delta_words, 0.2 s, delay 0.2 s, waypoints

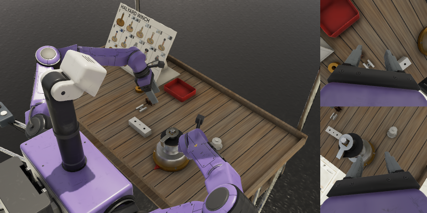R 121 927 828, 6 78 63, 100 0 -9, 63. L -13 981 1181, 41 91 -6, -9 -2 -100, 66. Base. Camera 1070, 1 66 75, 100 -1 0

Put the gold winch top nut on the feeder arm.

R right 47 down 36 near 33 tipaway 0 L left 59 down 15 away 107 tipaway 2 ccw 4 tipleft 18 B500500500
